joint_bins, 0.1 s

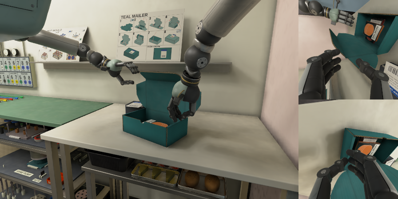R joints 88 56 -116 110 -38 -9 38, 525 -200 115, 25 34 -91, -19 93 30, 0, tips 0 -9 145, 23 4 146, 0 8 147, -23 5 146. L joints 67 53 -87 90 -20 33 51, 604 91 241, 18 -92 -36, 2 36 -93, 38, tips 0 29 145, 23 -29 147, 0 -26 146, -23 -26 146. Torso joints 892. Base. Camera -60 -472 315, 80 56 -21, 57 -82 0

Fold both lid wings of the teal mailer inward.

130 136 127 124 131 141 102 62 128 126 128 128 130 128 128 132 128 128 131 128 135 127 122 123 124 134 109 77 128 128 128 128 128 128 128 128 128 128 128 128 128 128 128 128
